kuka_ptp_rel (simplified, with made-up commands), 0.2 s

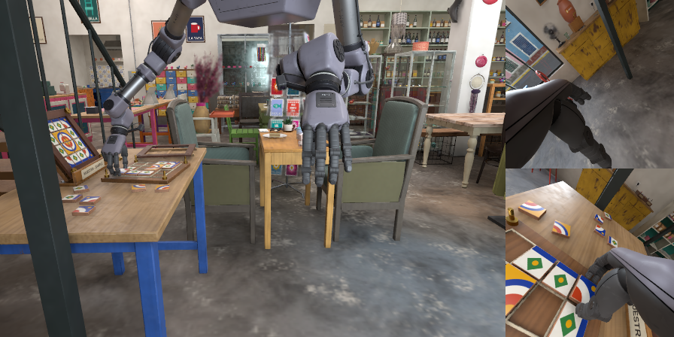R joints -32 54 66 116 -38 -92, 154 -593 817, -9 -5 -99, 85 51 -10, 47, tips 15 14 125, 23 76 126, 5 76 126, -12 42 56, -28 39 51. L joints -33 -1 133 -19 -67 32, 280 319 1005, 0 0 -100, -86 -50 0, 96, tips 15 12 123, 26 -105 124, 5 -106 125, -16 -106 122, -40 -102 103. Torso joints 641. Base. Camera 783 589 1162, -75 -61 -27, -63 78 -1

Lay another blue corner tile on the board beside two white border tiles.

R: PTP_REL {A1 -1.16, A2 0.51, A3 1.20, A4 0.86, A5 0.90, A6 0.04}
R: GRIP(49.7)
R: SET_thumb({thumb_x 0.3, thumb_y -3.9, thumb_z 0.0})
R: SET_index({index_x 0.1, index_y 3.4, index_z 0.1})
R: SET_middle({middle_x 0.0, middle_y 3.5, middle_z 0.2})
L: PTP_REL {A1 -0.01, A2 -0.11, A3 0.01, A4 -0.03, A5 0.02, A6 -0.07}
